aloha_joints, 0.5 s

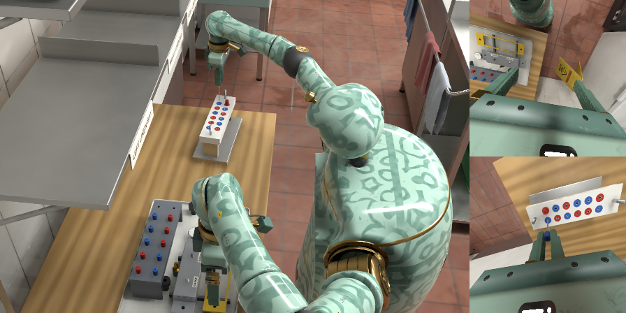R joints 96 71 -80 49 124 -120 24, 441 -664 204, 0 0 -100, 10 99 0, 12. L joints 157 53 -120 126 164 -108 98, 323 230 352, 0 1 -100, 0 100 1, 110. Torso joints 353. Base. Camera 233 870 1221, 7 -75 -66, -99 -11 2
[2.744, 0.928, -2.096, 2.206, 2.865, -1.891, 1.710, 1.00, 1.676, 1.239, -1.389, 0.852, 2.171, -2.103, 0.425, 0.11, 0.353, 0.000, 0.000, 0.000]

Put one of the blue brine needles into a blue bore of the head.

[2.743, 0.928, -2.096, 2.205, 2.865, -1.891, 1.710, 1.00, 1.608, 1.245, -1.387, 0.859, 2.146, -2.011, 0.379, 0.08, 0.353, 0.000, 0.000, 0.000]
